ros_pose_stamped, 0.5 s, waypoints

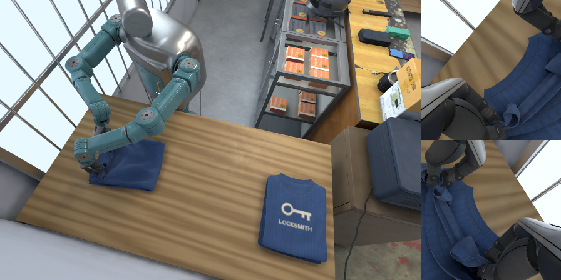R 510 65 42, -25 27 -93, 76 -54 -36, 0, tips 15 37 125, 21 49 125, 3 49 125. L 652 158 42, -9 39 -92, -49 78 38, 0, tips 16 -34 125, 21 -49 125, 4 -48 125. Base. Camera 633 774 1045, -40 -28 -87, -64 77 4
right_pose: {position: {x: 0.5097, y: 0.0649, z: 0.0417}, orientation: {x: -0.877, y: -0.443, z: 0.054, w: 0.179}}
right_gripper: {position: 0.0000}
right_thumb: {thumb_x: 0.0148, thumb_y: 0.0366, thumb_z: 0.1246}
right_index: {index_x: 0.0212, index_y: 0.0491, index_z: 0.1253}
right_middle: {middle_x: 0.0033, middle_y: 0.0489, middle_z: 0.1251}
left_pose: {position: {x: 0.6523, y: 0.1581, z: 0.0417}, orientation: {x: -0.260, y: 0.944, z: 0.205, w: 0.010}}
left_gripper: {position: 0.0001}
left_thumb: {thumb_x: 0.0157, thumb_y: -0.0337, thumb_z: 0.1250}
left_index: {index_x: 0.0215, index_y: -0.0493, index_z: 0.1253}
left_middle: {middle_x: 0.0041, middle_y: -0.0482, middle_z: 0.1250}
base: {forward: 0.0000, left: 0.0000, turn_left: 0.000}

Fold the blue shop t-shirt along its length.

right_pose: {position: {x: 0.5097, y: 0.0637, z: 0.0403}, orientation: {x: -0.869, y: -0.438, z: 0.073, w: 0.217}}
right_thumb: {thumb_x: 0.0203, thumb_y: 0.0773, thumb_z: 0.1023}
right_index: {index_x: 0.0178, index_y: 0.0222, index_z: 0.1103}
right_middle: {middle_x: 0.0048, middle_y: 0.0362, middle_z: 0.1174}
left_pose: {position: {x: 0.6522, y: 0.1562, z: 0.0404}, orientation: {x: -0.262, y: 0.934, z: 0.242, w: -0.013}}
left_gripper: {position: 0.0000}
left_thumb: {thumb_x: 0.0207, thumb_y: -0.0763, thumb_z: 0.1029}
left_index: {index_x: 0.0176, index_y: -0.0214, index_z: 0.1094}
left_middle: {middle_x: 0.0051, middle_y: -0.0358, middle_z: 0.1170}
base: {forward: 0.0000, left: -0.0002, turn_left: 0.000}
